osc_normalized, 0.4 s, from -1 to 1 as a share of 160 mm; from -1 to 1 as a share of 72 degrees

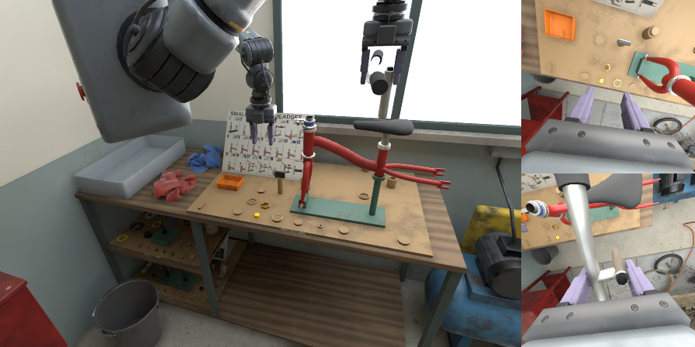R 515 -240 539, 0 0 -100, 64 -77 0, 61. L 381 95 299, 0 0 -100, 67 -74 0, 49. Base. Camera -79 -694 698, 42 75 -50, 85 -52 -6

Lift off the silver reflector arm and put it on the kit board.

[0.000, 0.000, 0.000, 0.000, 0.000, 0.000, -0.09, 0.067, -0.040, 0.561, -0.004, -0.005, -0.452, -0.04, 0.000, 0.000, 0.000]
